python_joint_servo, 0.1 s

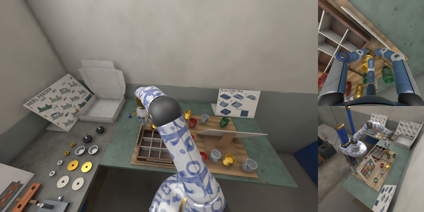R joints -41 42 -13 79 10 60 18, 516 298 942, -1 0 -100, 99 14 -1, 22, tips 0 -19 147, 16 10 147, -16 9 147. Torso joints 537. Base. Camera 23 158 1566, 73 6 -68, 8 -100 0
arm.servo_j([-0.716, 0.728, -0.223, 1.387, 0.179, 1.053, 0.312])
arm.gripper.move(0.022)
arm.move_thumb(0.000, -0.019, 0.147)
arm.move_index(0.016, 0.010, 0.147)
arm.move_middle(-0.016, 0.009, 0.147)
torso.move(0.537)
base.move(0.000, 0.000, 0.000)

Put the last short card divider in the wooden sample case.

arm.servo_j([-0.768, 0.810, -0.307, 1.253, 0.245, 1.113, 0.655])
arm.move_index(0.016, 0.009, 0.147)
